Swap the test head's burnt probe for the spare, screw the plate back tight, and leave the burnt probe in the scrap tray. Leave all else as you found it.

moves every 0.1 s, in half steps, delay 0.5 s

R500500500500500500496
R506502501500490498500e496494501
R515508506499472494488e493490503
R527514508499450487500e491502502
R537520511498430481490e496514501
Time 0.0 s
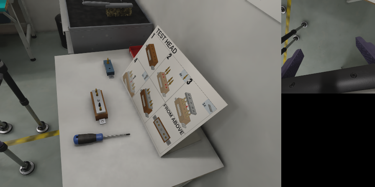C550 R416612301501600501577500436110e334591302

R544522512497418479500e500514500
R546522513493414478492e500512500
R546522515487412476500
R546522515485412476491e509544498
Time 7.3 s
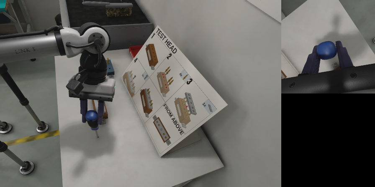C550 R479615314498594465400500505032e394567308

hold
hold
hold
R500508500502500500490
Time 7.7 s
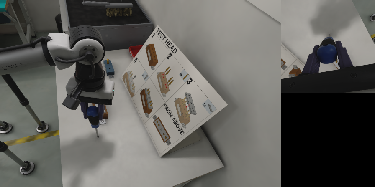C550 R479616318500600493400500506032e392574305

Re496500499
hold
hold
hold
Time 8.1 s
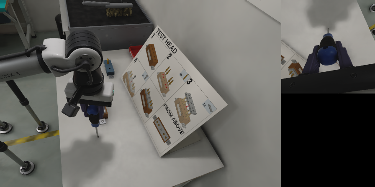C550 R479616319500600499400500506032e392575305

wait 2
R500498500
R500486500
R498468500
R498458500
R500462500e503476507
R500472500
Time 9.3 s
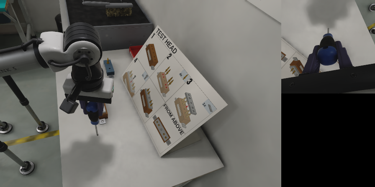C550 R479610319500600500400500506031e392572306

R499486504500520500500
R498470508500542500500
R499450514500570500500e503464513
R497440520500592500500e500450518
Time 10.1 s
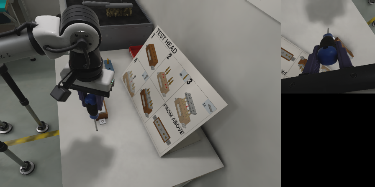C550 R479602320500600500406500533031e393567308

R497500549502616499500e498478510
R495500548500616498500e501492504
R495502548502616499500e508508500
R494502550502616500500e507498506
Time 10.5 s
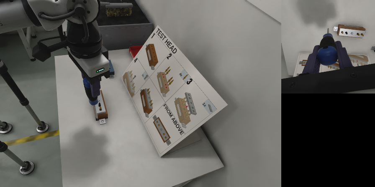C550 R478593327500600500456500590031e392557311

R495502548502616500500e511500505
R495500548500616500500e511498505
R497502549502616499500e514504503
R497502549502616499500e514506503
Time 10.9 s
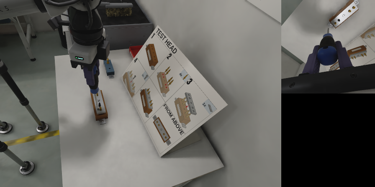C550 R477593337500600500536500593031e393554313

R496508542502610499500e512504503
R496512534500602500500e505494505
R497518520500578500500e506508499
R501518506500554500500e506520493
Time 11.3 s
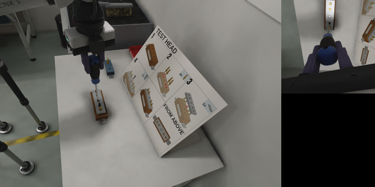C550 R477593347500600500593500537031e395554314

R500514500502528500500
hold
hold
hold
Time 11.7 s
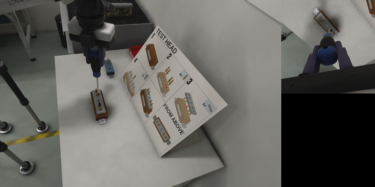C550 R476596354500600499595500469031e397554315

R497502495
R495506495
R495510497
R498514500
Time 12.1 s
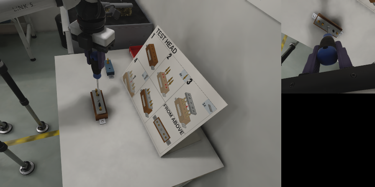C550 R476598354500600500590500457031e397556314

R500518500
R500518500
R500516500
R500514500
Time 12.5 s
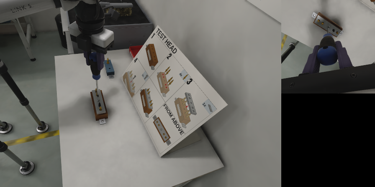C550 R475599354500600500590500457031e396557313

R500512500
R500512500500492500500
R498510500498454500500e503516495
R499510498498412501500e506524493
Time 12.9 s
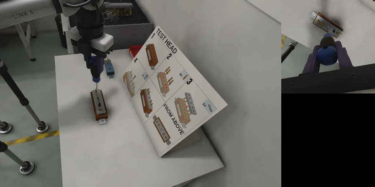C550 R475602354500600500590500457031e396559312

R500510498498388501500e512534493
R499510496498382501500e512540491
R499510498498380501500e508528494
R501508496498380501500e499506498
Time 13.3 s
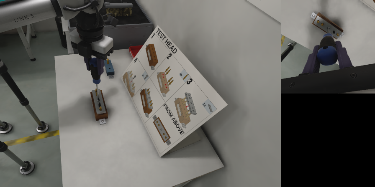C550 R475604354501600500595499469031e397561311

R501508496498380501500e500508498
R501508496498380500500e499504498
R501508496498382500500e498500500
R501508496498382500500e502508499
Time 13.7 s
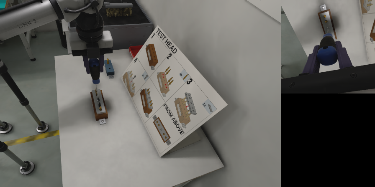C550 R475604354500600500588500547031e398567310

R502508499498380500500e500500500
R502508499498380500500e502500500
R502508499498380500500e498498500
R502508499498380500500e498500500
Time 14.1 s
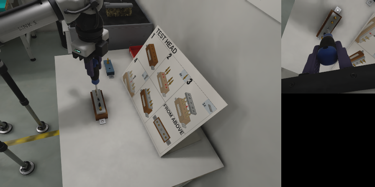C550 R474604353500600501524499597031e398567310

R504508499498382500500e502510499
R504508499498382500500e500500500
R504508499500380500500e499504498
R502508500500380500500e500506498
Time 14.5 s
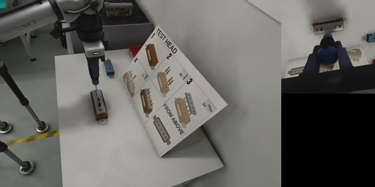C550 R475604353500600500444500583031e399567310

R502506500500380500500e500500500
R502506500500380500500e502506499
R502506500500382500500e500504498
R501506502500382500500e500502500
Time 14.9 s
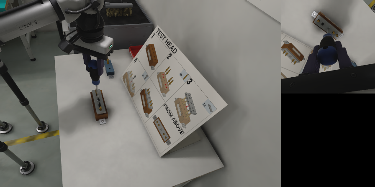C550 R475604353500600500401500513031e399566310

R501506502498380500500e500502500
R500506502498388500500e498494501
R500498500500428502500
R500492500500478500500
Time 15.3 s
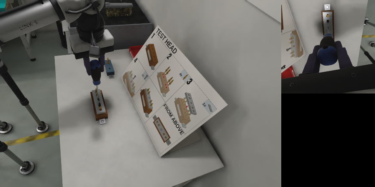C550 R475604353500600500424500435031e399567310

R500490500500542500500e495478505
R500492498500592500500e490470506
R499496498502616500500
R500500498502620499500
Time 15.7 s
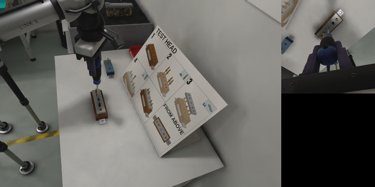C550 R475604353500600500485500401031e399566310

R500500500500622498500e486466509
R498500500500622500500e493482504
R498498500502622500500
R498500500502622500500e498500500
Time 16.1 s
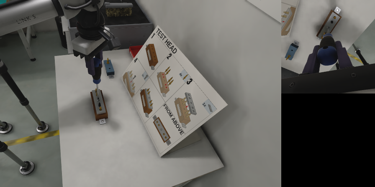C550 R475602353500600500438500421031e397562311

R498500500502622500500
R498498500500622498500e498500500
R498498500500622498500
R498500500502622500500e500504498
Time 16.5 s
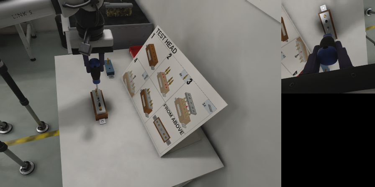C550 R475602353500600500400500496031e396558312

R500500502502622500500e500504498
R500500502502622500500e502506499
R500500502500622500500e500500500
R500500502500624500500e500500500
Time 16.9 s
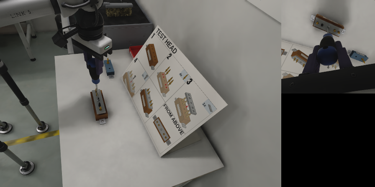C550 R475602353501600500432500573031e395557312

R500500502500624498500e500498500
R500500502502622499500e500500500
R500498500502622499500e500500500
R502500500502622500500e501496502
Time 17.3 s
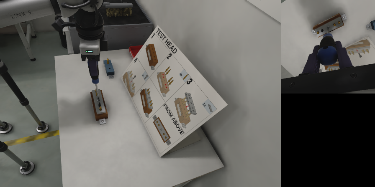C550 R475602353500600500512500599031e395557312

R502500500500622500500e504502501
R501502502500614500500e502506499
R502508500500574498500
R500514500500530498500
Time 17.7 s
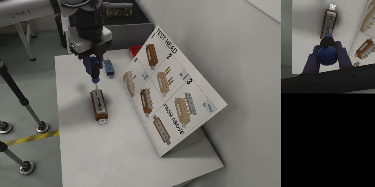C550 R475602354500600500584500554031e395557312

R498512500500506500500
R500506500
hold
hold
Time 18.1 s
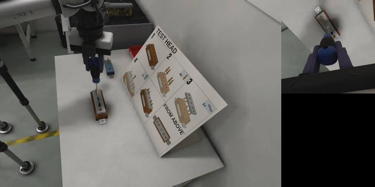C550 R475603354500600500599500484031e396558312

R500508498500450500500
R500510498498402500500e511534490
R500510498498378501500e512538491
R500510498498376501500e512540491
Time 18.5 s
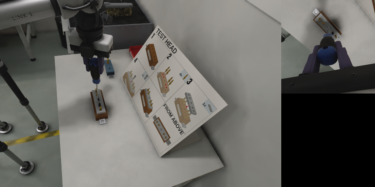C550 R475604354500600500598500481031e396558312

R500510498498376500500e511542490
R500510498498376500500e501512496
R501510496498376500500e499504498
R503510497498374500500e500508498
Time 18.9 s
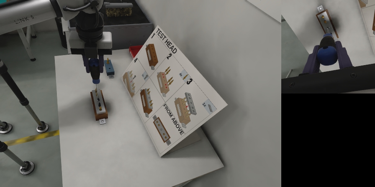C550 R475604354500600500594500533031e397563311

R503510497498374500500e502502500
R502510499498374500500e500506498
R502510499498376500500e496496499
R504510499498376500500e499506498
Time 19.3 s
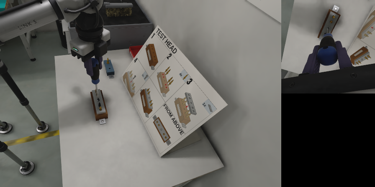C550 R474604354500600500536500593031e398566310

R504510499498376500500e499506498
R504510499498374500500e500502500
R504510499500374500500e502508499
R504510501500376500500e499504498
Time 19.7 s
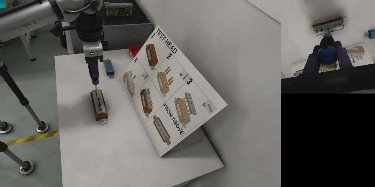C550 R475603353500600500451500587031e399567310

R504510501500376500500e500506498
R501510502500374500500e500508498
R501510502500374500500e499504498
R501510502500374500500e500506498
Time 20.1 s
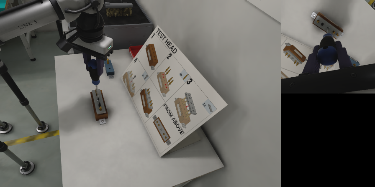C550 R475603353500600500402500519031e399567310

R501510502500376500500e498496500
R501508502500384500500e500502500
R502500500500424500500e502502500
R502492500500474500500
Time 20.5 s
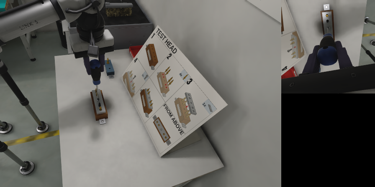C550 R475603353500600499422500437031e399567310

R500492500502540500500
R500494500500590498500e488470506
R500498498500616498500
R499498498502622500500
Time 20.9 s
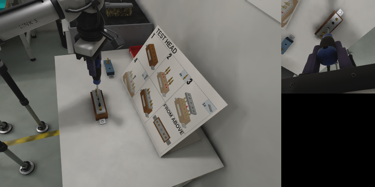C550 R475603353500600499485500401031e399566310

R499498498502622500500
R498500500502622500500e488466509
R498500500500622500500e493482504
R498498500500622498500
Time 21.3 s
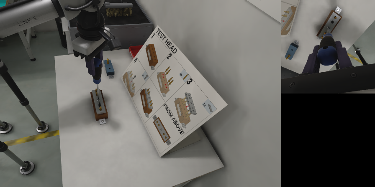C550 R475602353501600500439500421031e398562311

R500500500500622498500e501508496
R498500500502622500500
R498500501502622500500e502508499
R498500500502624500500
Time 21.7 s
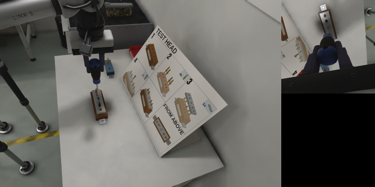C550 R475602353500600500400500495031e396557313

R500500502502622499500e500506498
R500498502500622498500
R500500502500622500500e502504499
R500500502502622500500
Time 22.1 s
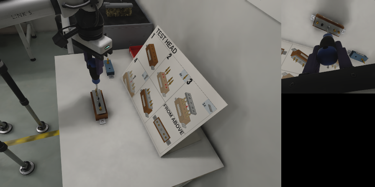C550 R475602353500600500432500573031e396558312

R500500502502622499500e503508497
R500500500502624499500
R500500500502624500500e497492503
R502500500502622500500e504502501
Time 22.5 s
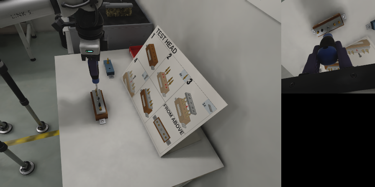C550 R475602353500600499512501599031e396557312

R501498502500622500500
R502502500500614498500e505510497
R500508500500574498500
R500516500500530500500
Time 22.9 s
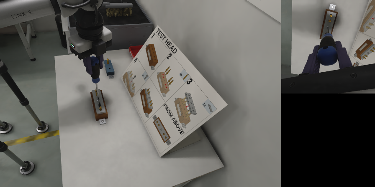C550 R475602354500600500584500555031e395557313

R500512500e503512497
Re503510497
hold
hold
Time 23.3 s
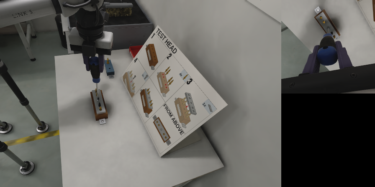C550 R475603354501600500599499484031e396559312

R500510500500450500500
R500510498500402502500e508532492
R500510498500378502500e511540490
R500510498498376501500e510536492
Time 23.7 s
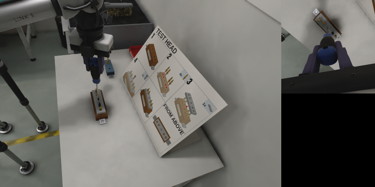C550 R475603354500600500598500481031e397560312

R500510498498376500500e501518494
R501510496498376500500e500506498
R501510496498376500500e501512496
R503510497498374500500e499504498
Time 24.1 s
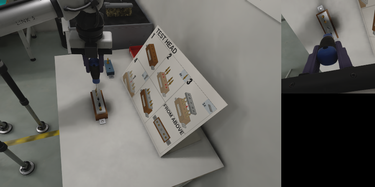C550 R475603354500600500594500534031e398564311

R502510499498374500500e500506498
R502510499498374500500e496492501
R502510499498376500500e498500500
R504510499498376500500e500508498
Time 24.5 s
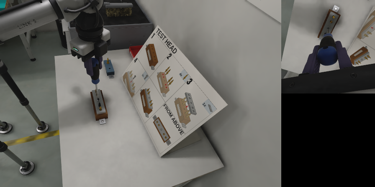C550 R474603353500600500535500594031e399567310

R504510499498374500500e500504498
R504510499500374500500e504508499
R504508499500376500500e497504497
R504508501500376500500e500508498
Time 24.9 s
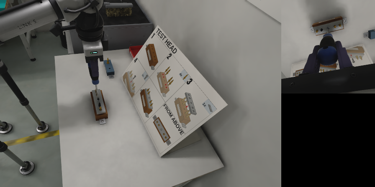C550 R475603353500600500451500587031e398566310

R504508501500374500500e498500500
R502508500500374500500e498498500
R501508502500376500500e501512496
R501508502500376500500e499504498
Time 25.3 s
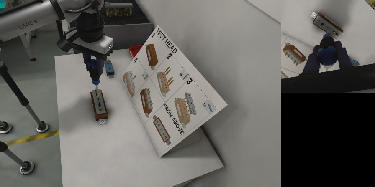C550 R475603353500600500402500519031e399567310

R501508502500374500500e500506498
R501508502500382500500e501514496
R501500502500424500500
R502492500500476500500
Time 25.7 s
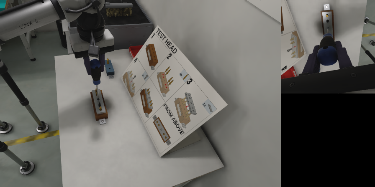C550 R475603353500600500422500437031e399567310

R500490500502540500500e495484503
R498492500502590499500e487472503
R499498498500616498500e486462507
R500500498500622500500
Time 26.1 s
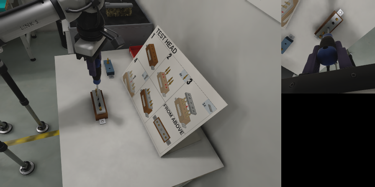C550 R475603354500600499486500401031e400568310

R500500498502622500500
R500498500502622499500
R498500500500622498500
R498500500500622500500e495488503
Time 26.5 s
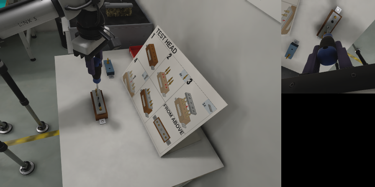C550 R475602353500600500440500420031e398563311

R498500500502622500500
R498500500502622500500e500502500
R498498500502622500500
R500500502502622499500e500506498
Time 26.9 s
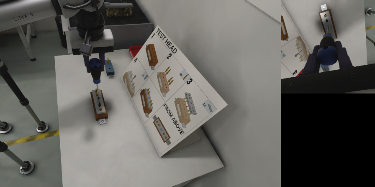C550 R475602353501600500400501495031e396558312

R500500502500622498500
R498500501500622500500e502504499
R498498500502624500500
R500500500502624500500e503508497
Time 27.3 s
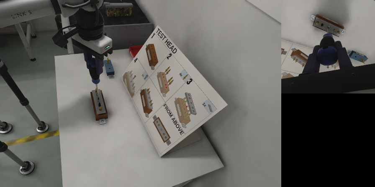C550 R475602353500600500431500573031e396558313

R500500502502622500500
R501500502500622498500e502502500
R501500502500622498500
R501500502502622499500e500496502
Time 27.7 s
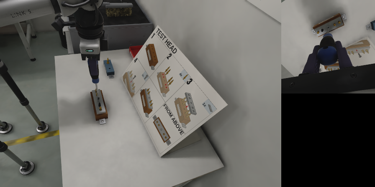C550 R475602353500600500511500599031e395557312

R500498500502622500500e504506499
R500500500502614500500
R502510500500574500500
R500516500500530500500
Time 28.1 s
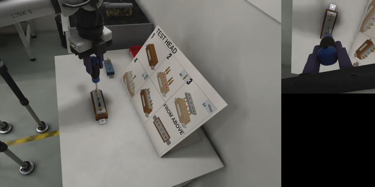C550 R475602354500600500583500555031e396557313

R500512500500506500500
R500508500
hold
hold
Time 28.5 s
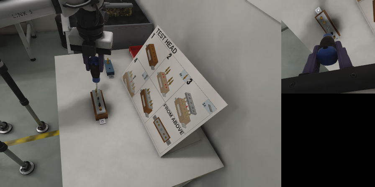C550 R475603354500600500599500485031e396557313

R500508500500450500500
R500508498500402500500
R500508498500378500500e511544486
R500508498500376500500e511538490
R500508498498376500500e510534492
